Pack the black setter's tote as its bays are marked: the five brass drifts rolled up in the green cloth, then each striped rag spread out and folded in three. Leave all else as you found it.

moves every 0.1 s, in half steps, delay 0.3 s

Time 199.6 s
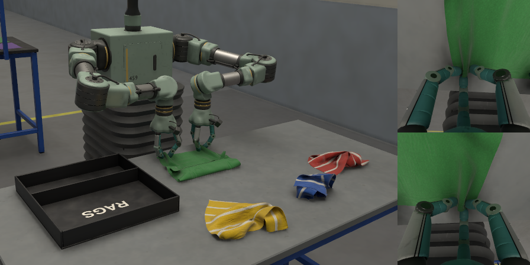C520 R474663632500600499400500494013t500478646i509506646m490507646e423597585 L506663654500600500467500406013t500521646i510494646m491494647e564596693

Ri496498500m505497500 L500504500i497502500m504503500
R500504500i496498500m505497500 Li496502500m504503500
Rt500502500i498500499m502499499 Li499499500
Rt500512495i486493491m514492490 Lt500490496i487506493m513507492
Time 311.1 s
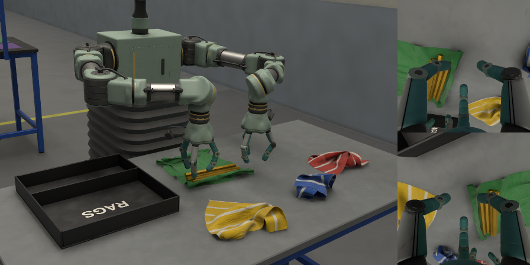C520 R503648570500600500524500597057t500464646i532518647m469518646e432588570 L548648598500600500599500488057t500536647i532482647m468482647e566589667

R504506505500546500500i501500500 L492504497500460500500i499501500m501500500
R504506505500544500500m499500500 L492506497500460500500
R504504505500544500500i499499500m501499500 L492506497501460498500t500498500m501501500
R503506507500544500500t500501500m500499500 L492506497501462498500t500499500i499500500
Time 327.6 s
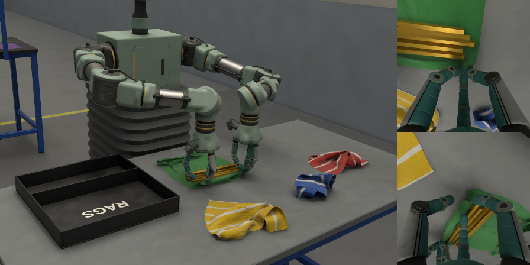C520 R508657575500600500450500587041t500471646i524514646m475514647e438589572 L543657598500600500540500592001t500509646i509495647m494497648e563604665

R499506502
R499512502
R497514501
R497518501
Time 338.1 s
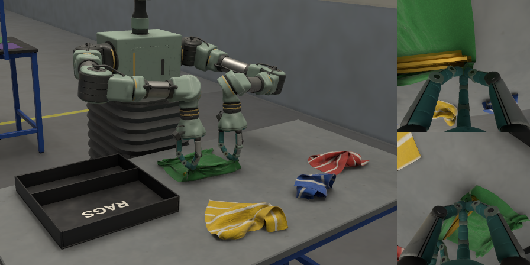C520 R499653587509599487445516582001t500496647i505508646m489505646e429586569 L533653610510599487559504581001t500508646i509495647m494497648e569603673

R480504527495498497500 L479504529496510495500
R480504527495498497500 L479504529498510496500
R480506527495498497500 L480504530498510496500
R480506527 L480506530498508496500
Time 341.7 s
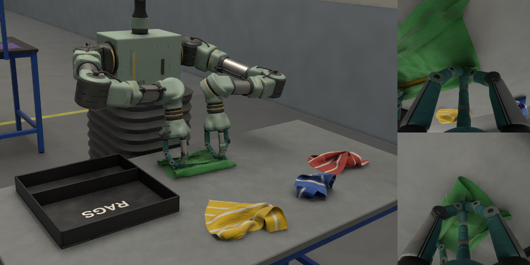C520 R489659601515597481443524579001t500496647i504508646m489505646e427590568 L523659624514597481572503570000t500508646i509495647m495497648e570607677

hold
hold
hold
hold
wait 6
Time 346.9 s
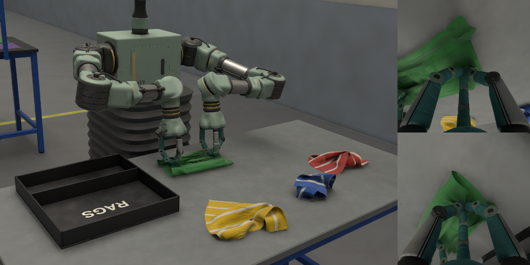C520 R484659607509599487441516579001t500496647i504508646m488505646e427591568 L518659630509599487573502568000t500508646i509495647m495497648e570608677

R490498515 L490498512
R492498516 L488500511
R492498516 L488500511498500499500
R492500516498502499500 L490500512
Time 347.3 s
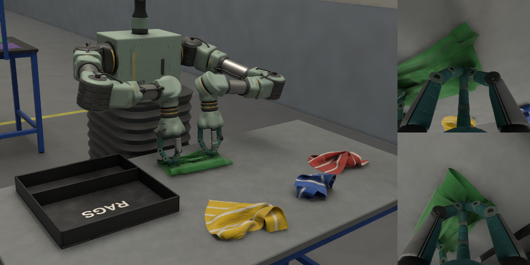C520 R483660610510599486441517579001t500496647i504508646m488505646e428592569 L516659632510599487573501568000t500508646i509495647m495497648e569608676

R494504513 L491504511
R495508508 L492508509
R498510503500500500500 L496510502
R501510498 L501508498
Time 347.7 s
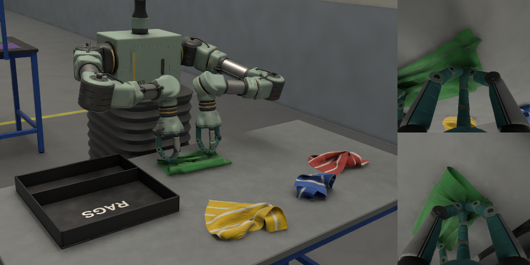C520 R482660612510599486442517579001t500496647i504508646m488505646e429592569 L515660634511598486573501568000t500508646i509495647m495497648e569608676

R503508495 L503506495
R503504495 L505504496
R502502497 L502502497
R501500498 L501500498
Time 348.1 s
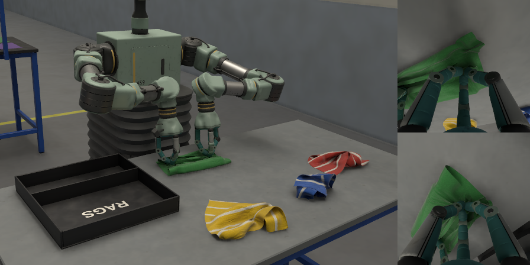C520 R481661613510598486442517579001t500496647i504508646m488505646e430593569 L514661634511598486573501568000t500508646i509495647m495497648e569610676

hold
hold
hold
hold
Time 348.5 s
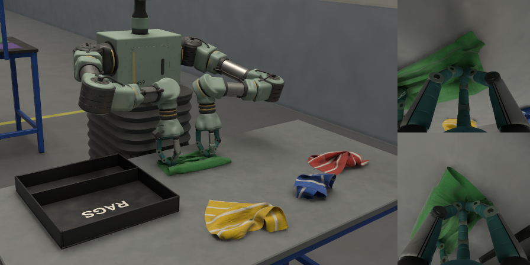C520 R482662612510598486442517579001t500496647i504508646m488505646e429594569 L515662633511598486573501568000t500508646i509495647m495497648e569610676

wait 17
R500500500 L500498500
R502500497 L502498497
R503500495 L503498495
R504498493 L504498493
R505498492 L505500492499498502500
R507498490 L505500492
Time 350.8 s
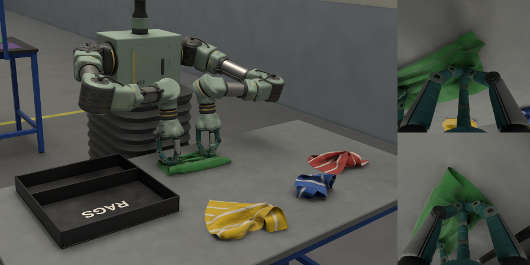C520 R482662611510598486442517579001t500496647i504508646m488505646e429594569 L515662633511598486573501568000t500508646i509495647m495497648e569610676

R507500490 L507500493
R505500492 L507498493
R505500492 L507498493
R507498493 L505498492
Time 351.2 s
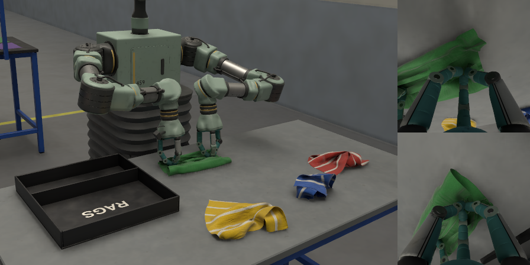C520 R483662610510599486442517579001t500496647i504508646m488505646e429594569 L516662632510598486573502569000t500508646i509495647m495497648e569610677

R508498491 L505498492
R508498491 L505498492
R507498490 L505500492
R505498492 L504500493
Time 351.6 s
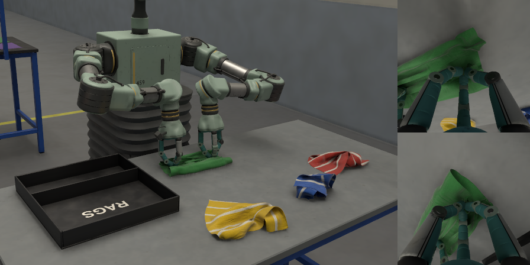C520 R484662609510598486442517579001t500496647i504508646m488505646e429593569 L517662630510598486573502569000t500508646i509495647m495497648e569610677

R504500493 L504500493
hold
hold
hold
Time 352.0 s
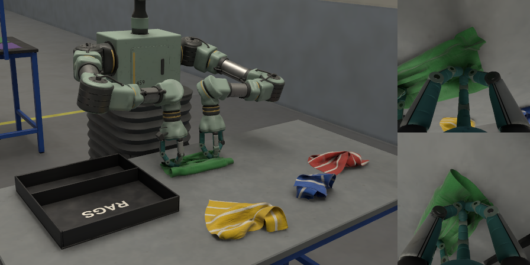C520 R485662607510599486442517580001t500496647i504508646m488505646e428593569 L518662629510598486573502569000t500508646i509495647m495497648e569610677

hold
hold
hold
hold
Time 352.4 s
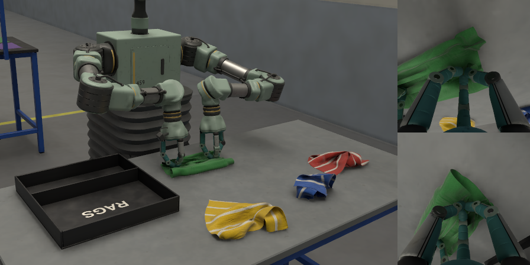C520 R486662607510598486442517579001t500496647i504508646m489505646e428593569 L519662628510598486573502569000t500508646i509495647m495497648e569610677

hold
hold
hold
hold
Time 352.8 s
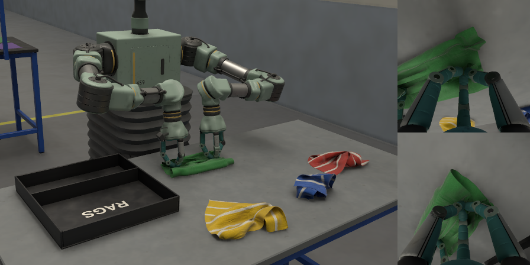C520 R486662607510598486442517579001t500496647i504508646m489505646e428593569 L519662628510598486573502569000t500508646i509495647m495497648e569610677

hold
hold
hold
hold
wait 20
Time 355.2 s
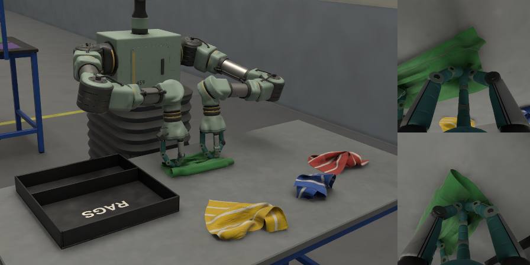C520 R486662607510598486442517579001t500496647i504508646m489505646e428593569 L519662628510598486573502569000t500508646i509495647m495497648e569610677

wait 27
R499498502t500526482i473479476 L499498502t500476484i469518474m532518471
R498496503t500519487i480483483m524488484 L498496503500502500500t500482489i476514482m524514480
R496496507t500499496i498494495m507497495 L496496507t500499497i494503494m504502493
R495496508t500494499i504497500m503500500 L495496508t500503500i501500499m496498498
R493496510t500484499i514503501m494506501 L493496510t500513501i510494500m487492499
R492494512t500483500i516506502m491509502 L492494512t500515502i512493501m486490501
R492494512i512506501 L490494512t500510501i510494501m489493501
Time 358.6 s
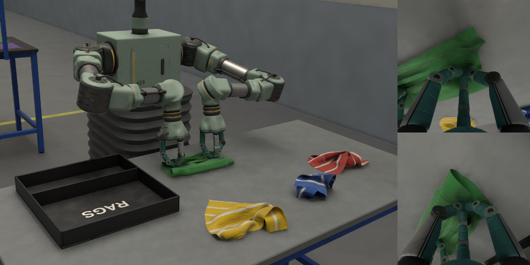C520 R485662607510598486442517580001t500495647i505507645m488504645e428593569 L519662629510598486573502568001t500508646i509495647m494498647e569610677

R492494512t500490501i504503501m496503501 L491494511t500503500i504498500m495496501
R492494509t500496501i499500500m501499500 L492494509t500499500i500500501m499499501
R492492509t500506499i492496497m508495497 L493492510t500497499i496502499m503501499
R492488509t500515495i484491492m517490491 L493488510t500494498i492504497m507504497
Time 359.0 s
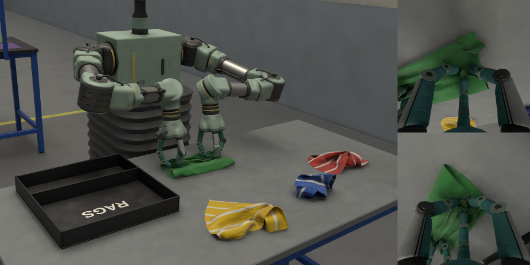C520 R484661608510598486442517579029t500477646i520511646m481511647e429593569 L517662630510598486573502568028t500523647i519489646m481489646e569610677

R495486508t500521492i478487487m523487486 L495484508t500499500i499500500m501501500
R496488507t500514494i485491491m515491491 Lt500501501i502499501
Rt500503500i495498499m504498499 Lt500503501
Rt500499501i499500501m500501502
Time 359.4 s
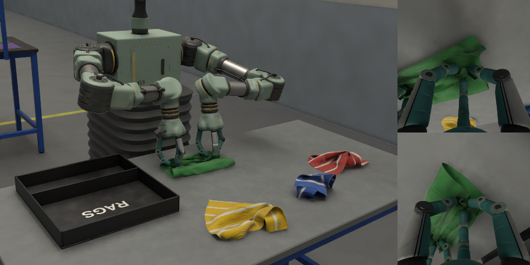C520 R483660610510598486442517579008t500484643i509505642m492505642e429592569 L516661632510598486573502568020t500518645i515491645m484491645e569609677

R499496502t500498502i501501502m499503503
Rt500497502i502502502m498503503
Rt500497502i503502502m497503502
Ri503502502m497502502
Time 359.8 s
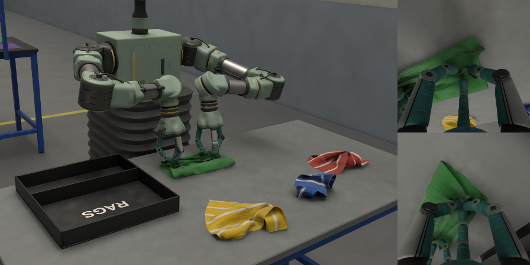C520 R483659610510598486442517579001t500488643i507503642m494502641e429592569 L516660632510599486573502568025t500521647i518490647m482490646e569609676

Rt500493502i510506503m489506503
hold
R497496501t500494502m492505502 L498494503t500501500i501499500m499499500
R494490501502498501500t500497501 L498488506500504500500
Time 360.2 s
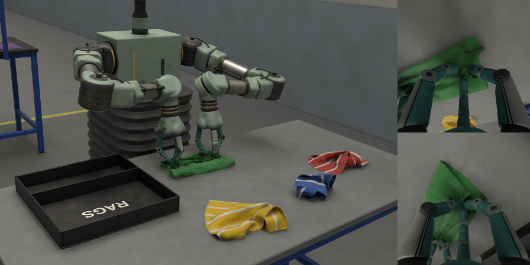C520 R483659610510598486442517579007t500486645i510505644m491505644e429592569 L516660632510598486573502568025t500521647i518490647m482490646e569609676

R492480502503498502500t500496500i503502500m497502500 L499476509502508501500t500503500i503498500m497498500
R489466502505500503500t500497500m497502500 L498464513504512501500
R484456502507500504500t500496500i504502500m496502500 L498454518509518501500t500504500i504498500m496498500
R480452501507500504500 L499452521511526502500
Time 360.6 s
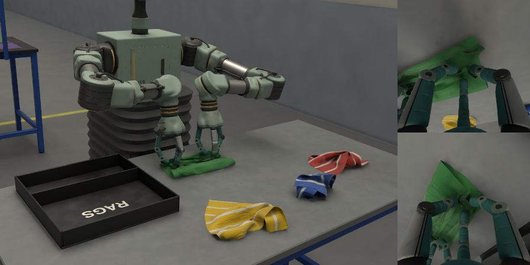C520 R483659610510599486442517579026t500479647i518510646m482510647e429591569 L516659632510599486573502568027t500522647i518489647m482489646e569608676

R478456500508500505500t500498500i503502500m497502500 L500456522511532502500
R480464501508500505500 L501464520509530504500t500501500
R484474502t500499500 L499472516508524503500
R490482501 L500484512
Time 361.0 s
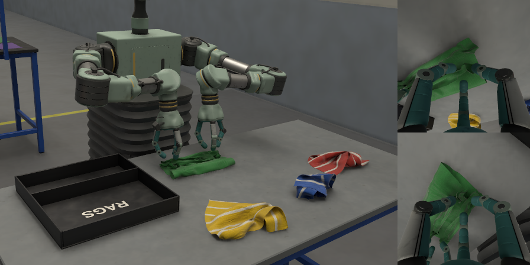C520 R481653610508599489441513580034t500475647i522512646m478512647e426588568 L516653634508599489579500561035t500526647i522487647m478487646e571603677

hold
hold
L499496502500502500500
hold
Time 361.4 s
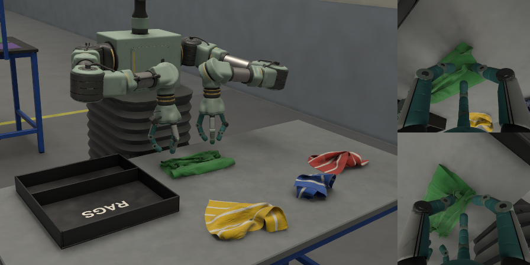C520 R478648610506600493441509580038t500473647i523514646m477514647e423585567 L516648637505600492587499549036t500527647i523487647m477487646e572599678

hold
R498500503502504501500 L499498502500502500500
R498500503502510504500t500499500i501500500 L498500503502504501500t500501500i501499500m499499500
R498502503504522505500 L497502505505508503500
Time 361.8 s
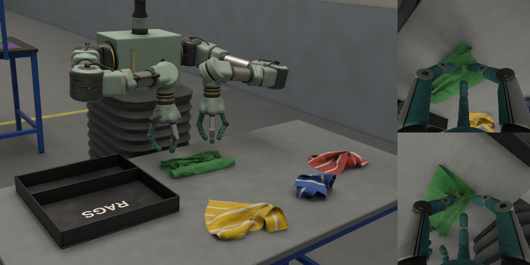C520 R478648610506600493441509580038t500473647i523514646m476514647e423585567 L516648637505600493588499547036t500527647i523487647m477487646e572599678

R497502505506532506500t500499500i501501500m499501500 L497504508507510507500t500502500i502499500m498499500
R497504505506540509500t500499500 L496504509509514508500t500501500
R497504505506544509500t500499500i501501500 L496504509509516508500t500501500
R497504505506544509500m499500500 L495504511509516508500
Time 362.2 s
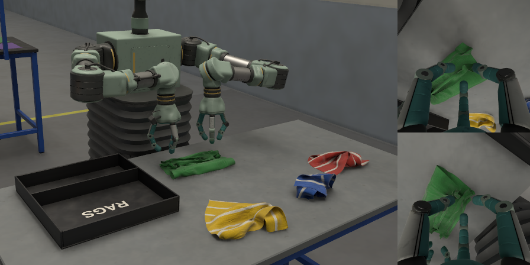C520 R478649610503600494447507584039t500472647i524514646m476514647e424586567 L516648638504600494589499545038t500527647i524486647m477486646e572599678

R496504507508546510500t500499500m499500500 L496504509509516508500t500501500i501499500m499499500
R496504507508546510500 L493504510509516508500
R496504507508546510500t500498500i501501500m499501500 L495504508509518508500t500502500i501499500m498499500
R497504505508546510500m499501500 L495504511509518508500
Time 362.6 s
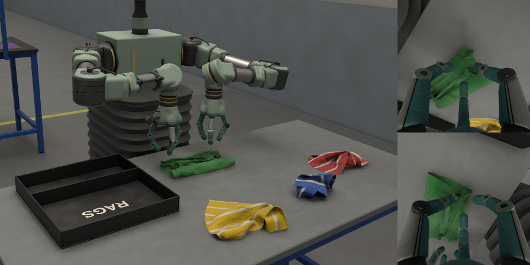C520 R477650611497600498468501595041t500471647i525515646m475514647e425589568 L516650639499600499593501537041t500529647i525486647m475486646e573600680

R495504504508546510500i502501500m498501500 L496504509509518508500i501499500
R495504504508546510500 L496504509510516507500
R495504504506546509500t500499500 L496504509512516508500t500501500i501499500
R495504504506546509500 L495506508511516509500i501500500m499500500
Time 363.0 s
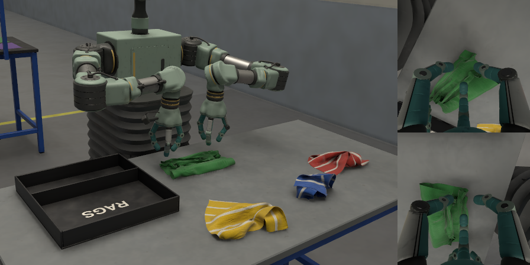C520 R477650612492600503491496599044t500470647i526515646m474515647e425592568 L515650640495600504596504529044t500530647i526485647m474485646e573601680

R497506505507546507500t500499500i501500500 L495506508511516509500t500501500i501500500m499499500
R497508505507544507500 L495508508509516508500t500501500i501500500
R497510505507538507500 L497510508507514507500
R495518504506526506500 L496518507505510503500
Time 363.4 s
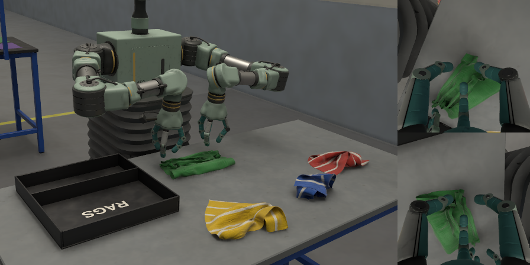C520 R476652613489599511520492598046t500469647i527516646m473516647e424597568 L514652642490599511598507520046t500531647i527484647m473485646e573602680

R494526506502514504500 L495526508503506502500
R497530505 L496530507
R497530505 L497530505
R498524503 L498524503
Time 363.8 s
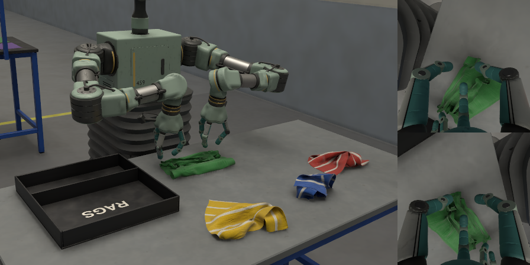C520 R476654613487598517539489591047t500468647i528516646m473516647e423602568 L514654643488598516599510513048t500532647i527484647m473484646e573603680

R498518503 L498518503
hold
hold
hold
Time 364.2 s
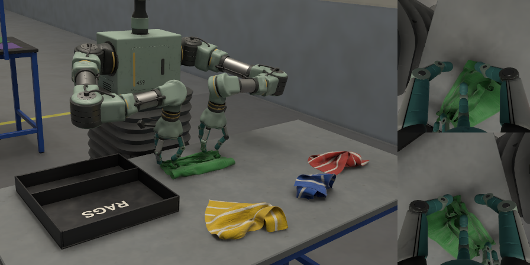C520 R475658614487598517541490591047t500468647i528516646m473516647e422604569 L513659644488598517599510512048t500532647i527484647m473484646e572606681

L499498502
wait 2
R499498502
R499500502 L499500502
R498502503
R498504503 L499502502
R498504503
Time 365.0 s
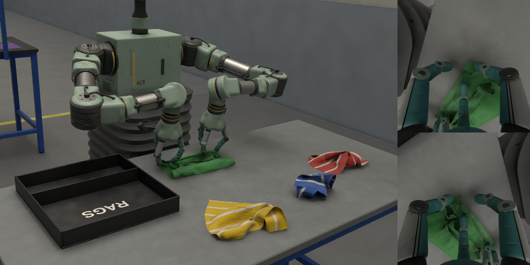C520 R475660614487598517541490591047t500468647i528516646m473516647e422605569 L513660644488598517599510512048t500532647i527484647m473484646e572607681

R498504503
R499502502t500506500i496498500m505497500 L499500502t500495500i495503500m504503500
L497502501
R502502501t500506500i496498500 L497502498t500495500i495503500
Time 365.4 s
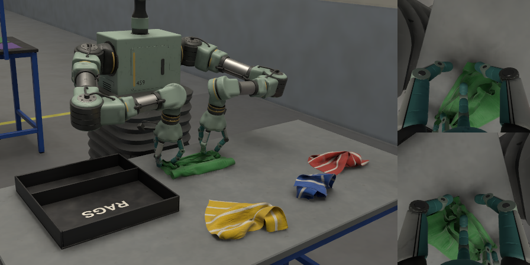C520 R475661614487598517541490591047t500468647i528516646m473516647e422606569 L513661644488598517599510512048t500532647i527484647m473484646e572607681

R504502501t500506500i496498500m505497500 L496502495t500495500i495503500m504502500
R504504501t500505500i496498500m505497500 L496504495t500495500i495503500m504502500
R504504501t500506500i496498500m505497500 L496504495t500495500i495503500m504502500
R504502501t500506500i496498500m505497500 L498504496t500495500i495503500m504502500
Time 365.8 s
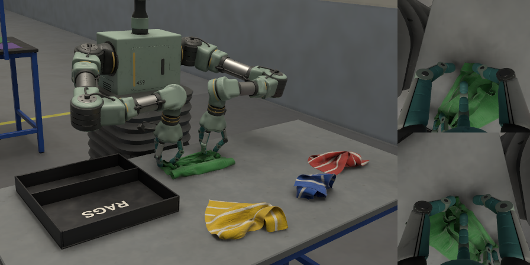C520 R475661614487598517541490591037t500475647i524514646m477513647e422606569 L513661644488598517599510512037t500527647i523487647m476486646e572607681

R504500501t500506500i496498500m505497500 L498504496t500495500i495503500m504502500
R503502502t500506500i496498500m505497500 L496504495t500495500i495503500m504502500
R503504502t500506500i496497500m505497500 L495506497t500495500i495503500m504503500
R503504502t500506500i496497500m505497500 L495504497t500495500i495503499m504503500
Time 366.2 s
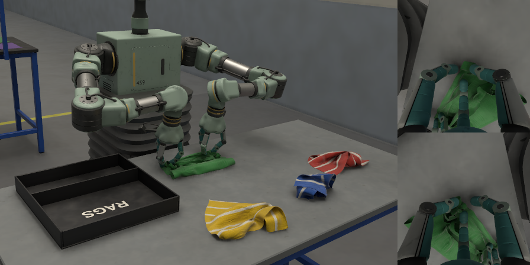C520 R476662614487598517541490591022t500483647i519511646m484509647e423607569 L513662643488598517599510512024t500520647i516491647m481489647e571608680

R503504499t500506500i496497500m505497500 L498504496t500496500i495503499m504503500
R503504499t500506500i496498500m504497500 L498502496t500496500i495503499m504502500
R503504499t500506499i496498500m504497500 L498502496t500496500m503502500
R504504501t500507499i496498500m502497500 L498502496i496502500m503503500
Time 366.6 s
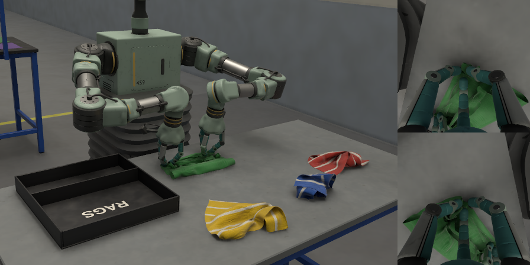C520 R477663614487598517541490591011t500489647i515508647m489507647e424607570 L513663642488598517599510512013t500513646i511493647m486491646e571608679

R504504501t500502499i495497500m500498499 L496502495t500497501i496502500m503503500
R504504501i495497500 L498502496t500497501i495503500m503503501
Ri494497499 Lt500496500i495504499m503503500
R502502501i494497499 Lt500501500i494505499m504503500
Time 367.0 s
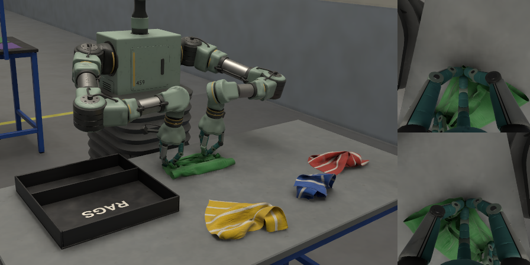C520 R478663613487598517541490591005t500493648i511507647m492507647e424607570 L512663641488598517599510512004t500509646i508495647m490493646e571608679

Ri494496499 Lt500501500i497503498m505503500
Ri494496499m499498500 Lm505503500
Ri493496498 Lm505503499
Rt500506497i491495495m505495497 Lt500499500i495503498m503502499
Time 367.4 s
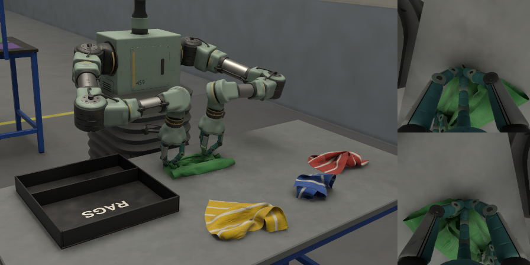C520 R478663613487598517541490591003t500492647i508505648m491507647e425607570 L512663640488598517599510512000t500508647i507495649m493496647e570608678

Rt500516491i480489485m517488488 Lt500490495i483510490m513508491
Rt500524484i471483474m527483478 Lt500481489i473516479m523514481
Rt500526482i469482470m530482475 Lt500475483i466520469m530518471
Ri469482471
L499502502m530518472
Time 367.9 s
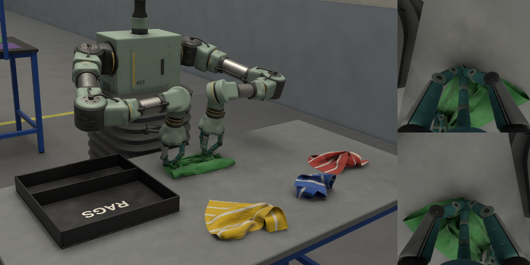C520 R478663613487598517541490591000t500493647i505503648m491506646e425607570 L512663640488598517599510512000t500507646i507496649m496497647e570608678

hold
R499498502
R499494502 L500498500498500499500
R500490500498500499500 L500492500
R501482498497500498500 L501484498497500498500
R502474497496500495500 L501474498495500497500
R502468497496500495500 L502470497495500497500
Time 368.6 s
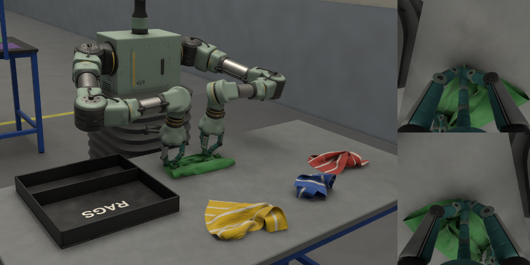C520 R478663613487598517541490591000t500494646i504503647m492506646e425607570 L512663640488598517599510512000t500506646i506497648m496497647e570608678

R501466498495502497500 L502468497495500497500
R503466499495502497500 L502468497495500497500t500477484
R504468498495500497500 L502468497495500497500
R504472498495500497500 L502472497495500497500
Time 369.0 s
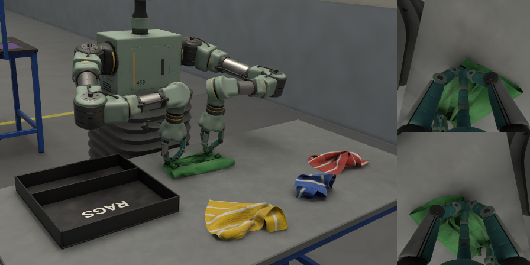C520 R479659612490598514541491591000t500494646i504503647m492506646e425604569 L513659639490598514599509512000t500506646i506497648m496497647e571605677

R501480498 L501478498
R500486500
R499492502498500499500 Li468518470m530517472
R499496502 Lt500483489i475514479m523513481
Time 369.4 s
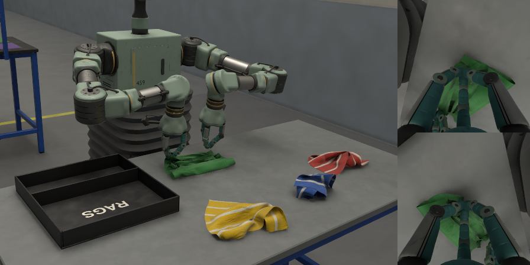C520 R480655612491599512541493591000t500494646i504503647m492506646e425601569 L513655638491599512599507511000t500506646i506497648m496497647e571603677

Lt500490493i482510487m516508488
Lt500497497i491506493m507503495
Lt500500499i495503497m503501498
Lt500500499i495503496
Li496503497m503501498
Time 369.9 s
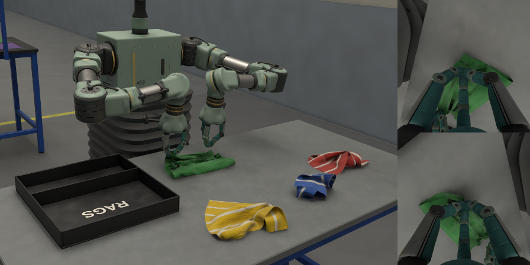C520 R480654612492599511541493591000t500494646i504503647m492506646e425600569 L513654638492599511599507511000t500507646i507497648m496497647e571602677

L495500504497500501500t500506500i503498499m495496500
L493502507496500502500t500518501i516491500m483489501
L491502511t500525501i523486500m476485501
L491502511496500502500
L490502512494500501500t500510500i512492500m488494500
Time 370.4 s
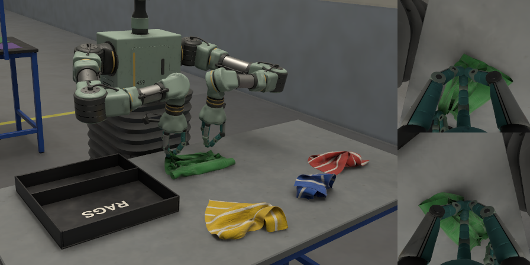C520 R480654612492599511541493591000t500494646i504503647m492506646e425600569 L513654638491599511599507511003t500512645i509497647m493495646e571602677

L488504511492500502500t500502500i504497500
L488504511m499500499
L489504510i499500500
L492502509
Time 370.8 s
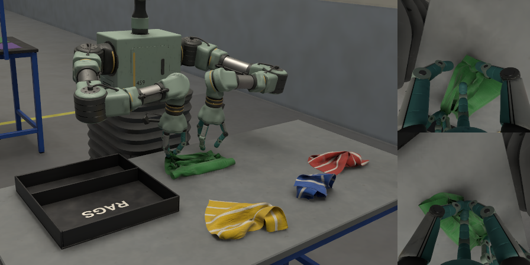C520 R480654612492599511541493591000t500494646i504503647m492506646e425600569 L512655640490599508599509511052t500534647i530484647m472482647e572604679

L493502507t500499500m500501500
L493500507
L494500506i499500500
hold
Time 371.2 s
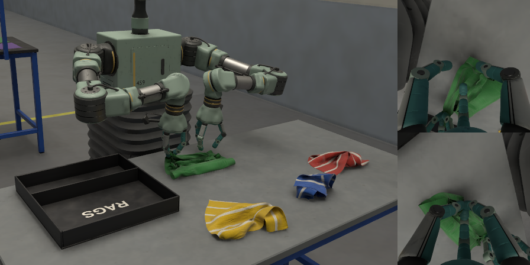C520 R480654612492599511541493591000t500494646i504503647m492506646e425600569 L510656641490599506599510511051t500534647i530484647m471483647e572605679

L496500502
L498502503
L498506503
L499510502
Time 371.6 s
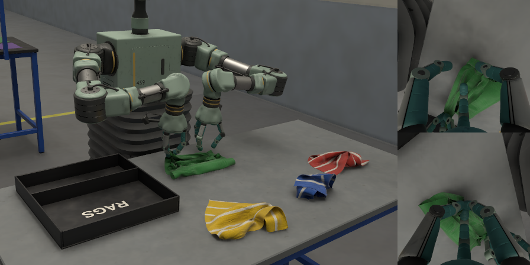C520 R480654612492599511541493591000t500494646i504503647m492506646e425600569 L510656642490599506599510511050t500533647i529484647m471483647e572606679

L499514502
L499516502
L499514502
L499512502
